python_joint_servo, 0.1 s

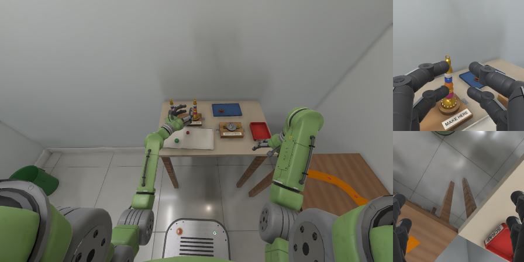R joints 20 -36 92 61 108 162 49, 409 -314 934, -1 1 -100, 78 63 0, 126, tips 18 -74 147, 18 74 147, -18 74 147, -18 -74 147. L joints 0 -15 36 80 74 -40 38, 652 73 969, 86 -51 -9, -51 -86 0, 24, tips 18 20 147, 18 -19 147, -18 -20 147, -18 20 147. Torso joints 692. Base. Camera 105 3 1530, 59 2 -80, 4 -100 0
right.servo_j([0.344, -0.624, 1.607, 1.065, 1.877, 2.832, 0.849])
right.gripper.move(0.126)
right.move_thumb(0.018, -0.074, 0.147)
right.move_index(0.018, 0.074, 0.147)
right.move_middle(-0.018, 0.074, 0.147)
right.move_ring(-0.018, -0.074, 0.147)
left.servo_j([0.005, -0.264, 0.626, 1.397, 1.296, -0.701, 0.660])
left.gripper.move(0.024)
left.move_thumb(0.018, 0.020, 0.147)
left.move_index(0.018, -0.019, 0.147)
left.move_middle(-0.018, -0.020, 0.147)
left.move_ring(-0.018, 0.020, 0.147)
torso.move(0.692)
base.move(0.000, 0.000, 0.000)

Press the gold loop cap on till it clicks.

right.servo_j([0.344, -0.623, 1.604, 1.067, 1.878, 2.831, 0.850])
left.servo_j([0.035, -0.304, 0.602, 1.440, 1.358, -0.722, 0.605])
left.move_index(0.018, -0.020, 0.147)
left.move_middle(-0.018, -0.021, 0.147)
